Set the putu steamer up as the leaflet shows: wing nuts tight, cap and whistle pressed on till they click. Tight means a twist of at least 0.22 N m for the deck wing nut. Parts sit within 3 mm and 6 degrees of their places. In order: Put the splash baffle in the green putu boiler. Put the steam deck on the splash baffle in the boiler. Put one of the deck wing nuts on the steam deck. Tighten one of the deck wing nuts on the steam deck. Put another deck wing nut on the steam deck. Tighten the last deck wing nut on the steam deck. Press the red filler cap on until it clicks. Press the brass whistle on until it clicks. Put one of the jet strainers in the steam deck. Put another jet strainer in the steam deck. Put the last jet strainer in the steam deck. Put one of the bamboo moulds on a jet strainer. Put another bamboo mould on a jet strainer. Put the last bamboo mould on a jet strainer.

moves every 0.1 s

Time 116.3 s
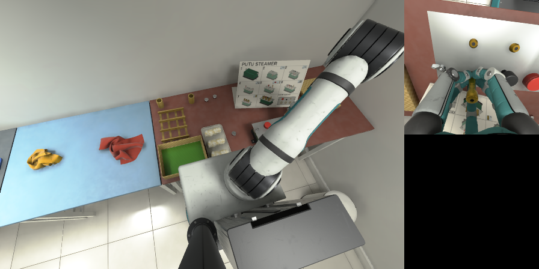C564 R627699372500600501416500555010t500488646i513496646m508511647r492511646l489496647e583556326

R499496499
R499496499
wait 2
R498497500t500513493i483505490m489485489r511485489l518506489
R498498500t500501500i499500500m500499500r500499500l501500500
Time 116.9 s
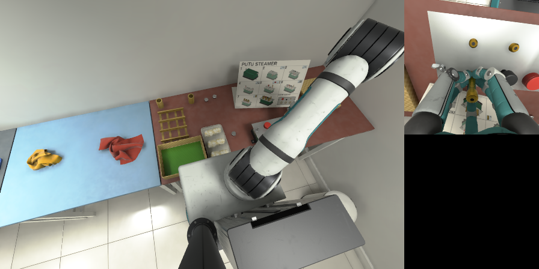C564 R626699371500600500416500555011t500487647i513495646m509511647r492511647l488496647e583556325

R499499499t500499500i501500500m500501500r500501500l499500500
R499500499r500501499
Rt500500499m500500499r500500499l500500499
Rt500500499i500500499m500501499r500500499l500500499
Rt500496499i504499499m503504499r497504499l496499499
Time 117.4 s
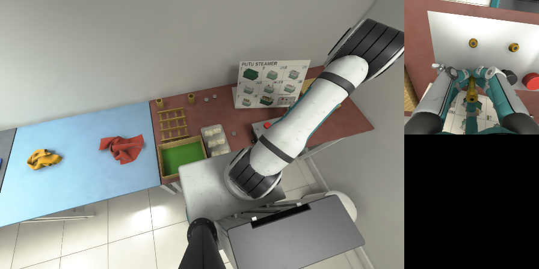C564 R627699371500600500416500555015t500485647i515495647m510513647r491513647l486495647e583556325

Rt500491499i509497499m505507499r495507500l490497499
Rt500487499i512496500m506508500r493510500l487496499
Rt500490500i510497501m505507500l490497500
Ri505499501
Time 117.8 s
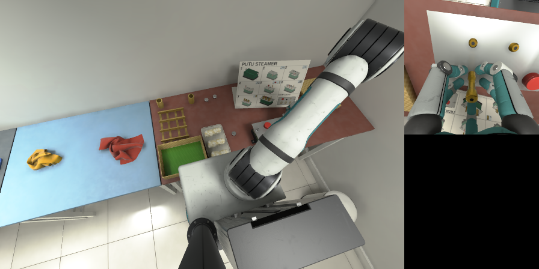C564 R627699371500600500416500555036t500473646i525492646m515521646r485521646l475492646e583556325

R499498499
R499492499t500496500i504499500m503504500r497504500l496499500
R499484499l496499500
R499473499
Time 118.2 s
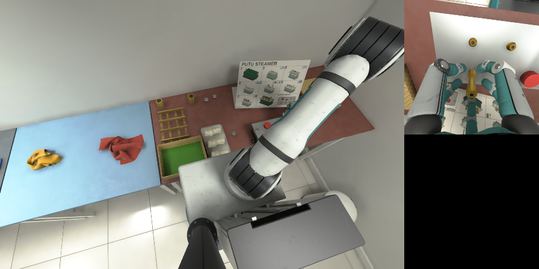C564 R626696371500600500416500555045t500469646i529491646m518525646r482525646l471491646e582554324

R499465499
R495465498500501500500
R489470498500502501500
R476481497500503501500
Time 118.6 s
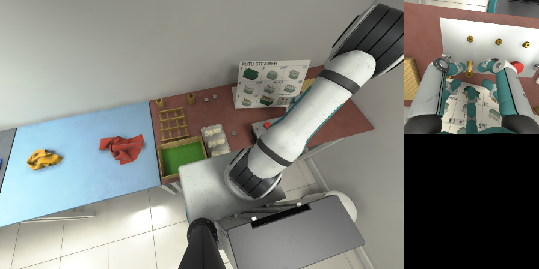C564 R624682371500600501417500556048t500468646i531490646m519526646r481526646l470490646e576546319

R462492495500503500500
R450501494500504500500
R443507493500506500500
R441511493500507500500
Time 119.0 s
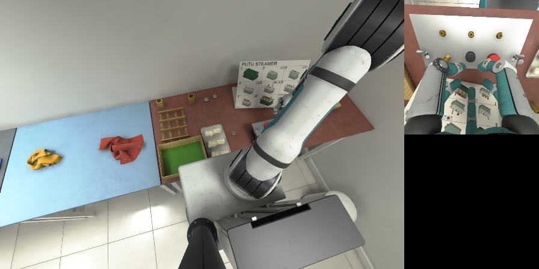C564 R605682369500600501421500561048t500468646i531490646m519526646r481526646l470490646e566540317

R441512493500507501500
R442512493500507501500
R442513493500508501500
R443513493500508501500
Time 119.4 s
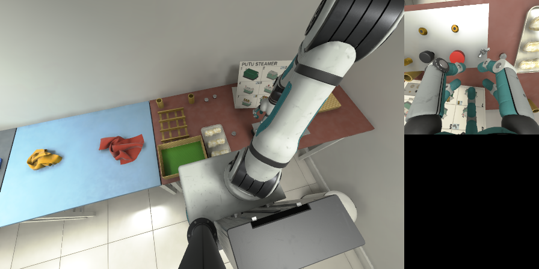C564 R579687366500600500428500570048t500468646i531490646m519526646r481526646l470490646e557537319

R445513493500507501500
R452517494500506501500
R460522495500505501500
R468529496501505501500
